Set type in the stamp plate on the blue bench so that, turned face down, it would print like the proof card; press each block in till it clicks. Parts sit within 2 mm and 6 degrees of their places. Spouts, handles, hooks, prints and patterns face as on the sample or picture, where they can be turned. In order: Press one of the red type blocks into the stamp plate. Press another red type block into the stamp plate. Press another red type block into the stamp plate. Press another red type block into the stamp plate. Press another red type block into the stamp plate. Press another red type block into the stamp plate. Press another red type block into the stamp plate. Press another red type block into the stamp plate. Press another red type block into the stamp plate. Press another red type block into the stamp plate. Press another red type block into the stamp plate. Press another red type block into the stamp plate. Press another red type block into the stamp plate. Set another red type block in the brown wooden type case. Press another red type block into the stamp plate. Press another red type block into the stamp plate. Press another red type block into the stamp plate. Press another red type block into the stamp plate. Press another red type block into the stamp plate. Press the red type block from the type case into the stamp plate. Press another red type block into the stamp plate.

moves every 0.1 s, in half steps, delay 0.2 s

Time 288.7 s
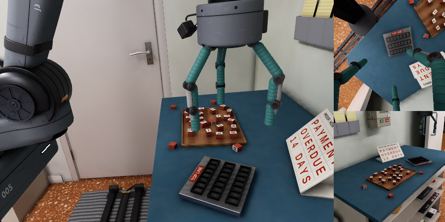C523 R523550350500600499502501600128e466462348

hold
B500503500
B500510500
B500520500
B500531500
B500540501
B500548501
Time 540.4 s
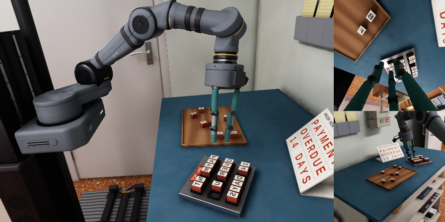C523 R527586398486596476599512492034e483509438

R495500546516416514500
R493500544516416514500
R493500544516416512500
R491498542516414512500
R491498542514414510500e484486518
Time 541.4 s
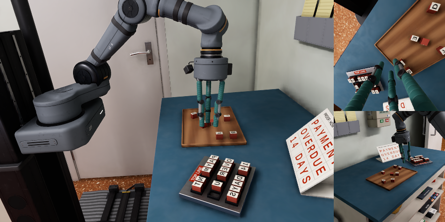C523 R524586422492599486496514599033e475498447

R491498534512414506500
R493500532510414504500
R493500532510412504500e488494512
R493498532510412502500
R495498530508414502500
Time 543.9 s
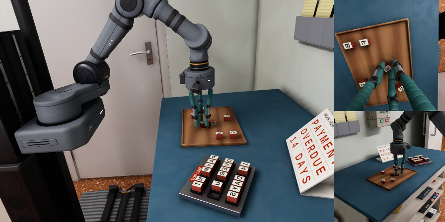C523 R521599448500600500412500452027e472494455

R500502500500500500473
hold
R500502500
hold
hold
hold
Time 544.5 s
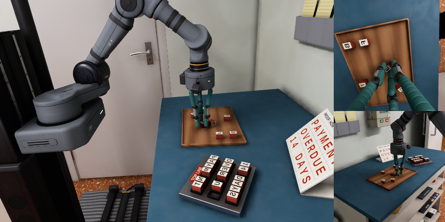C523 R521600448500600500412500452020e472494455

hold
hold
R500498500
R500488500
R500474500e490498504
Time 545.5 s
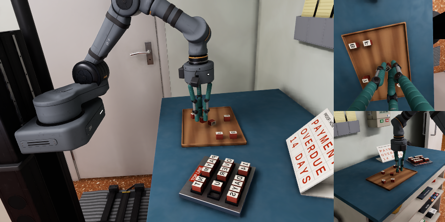C523 R521593447501600500412501452019e469492455

R496532492
R500526498
R500516500
hold
hold
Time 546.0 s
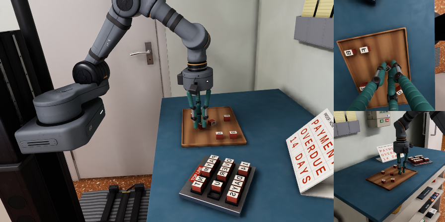C523 R519599443500600500412500452019e470494453

hold
hold
R500500502500500500515
hold
hold
hold
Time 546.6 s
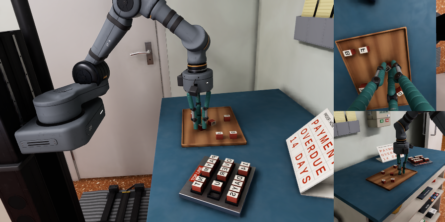C523 R519600443500600500412500452020e470494453

hold
R500492500
R500480500
R500474500502510502500
R500478500506524504500
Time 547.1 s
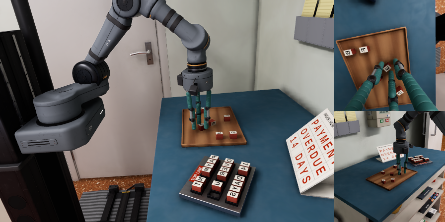C523 R519598443501600500412500452034e470494453

R500480500510542506500
R500480502514558510500
R502478502516570516500
R504478500516574520500
R506480496514574522500
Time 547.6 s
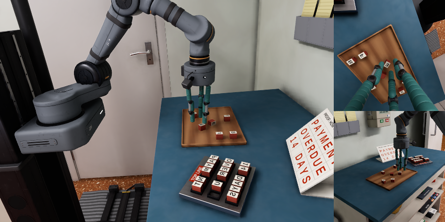C523 R519592443496600509401497487034e470492450

R508480496512576524500
R510486492510574528500
R510492488508570528500e537530463
R510502490508562528500
R506510500506558526500
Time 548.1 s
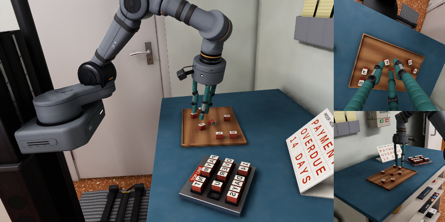C523 R521587442485595526420473553034e478496441

R504514504504546522500
R500514504502530516500
R498510504502514508500
hold
hold
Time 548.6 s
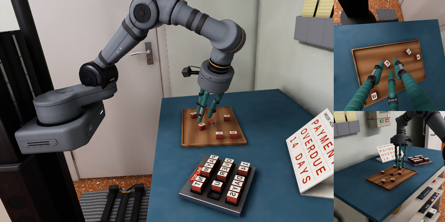C523 R522590442479591537456458579034e485502434

hold
R500502500
R498512504
R496522508500502500500
R494528512
R494530512
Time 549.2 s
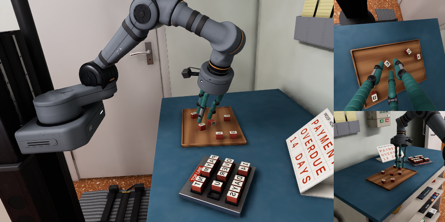C523 R522591442480591537456458579034e485503434

R494524510
R496516506
R498508502
hold
hold
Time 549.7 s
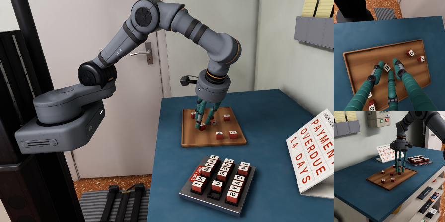C523 R520598445480591537457458579034e486505435

R500502502500500500466
hold
hold
hold
hold
hold
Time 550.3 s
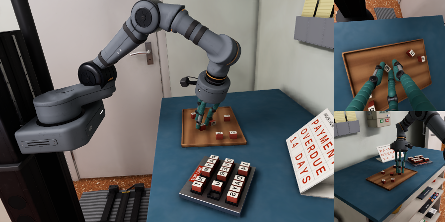C523 R520598445480591537457458580027e486505436

hold
hold
hold
R500486500
R500468498
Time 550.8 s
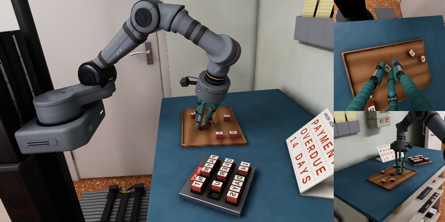C523 R520598445480591537457458580025e486505436

R498452490498502500500
R496446476498508500500
R495454450498520500500
R493470420496532500500
R492484396496542500500
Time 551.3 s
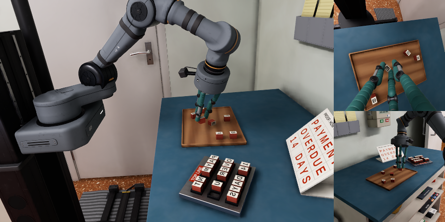C523 R520589443482591537459459581025e482500435

R490492384496548500500e471498444
R490492382496550498500
R488492382496548498500
R490494380500548500500
R490494378502550500500
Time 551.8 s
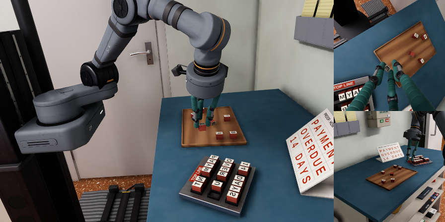C523 R518584415497592538493462592025e475497421

R490496380504550498500
R490498386504546496500
R492512406504536498500
R493526432504524500500e493532454
R499534462502512498500e496528472
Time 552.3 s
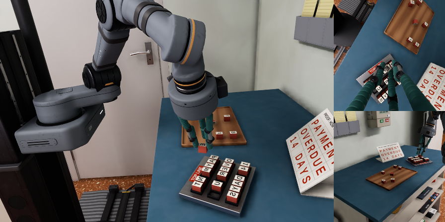C523 R515582383516591537535459585025e470500401

R500532486e498516490
R500518498498500500500
hold
R500500500
hold
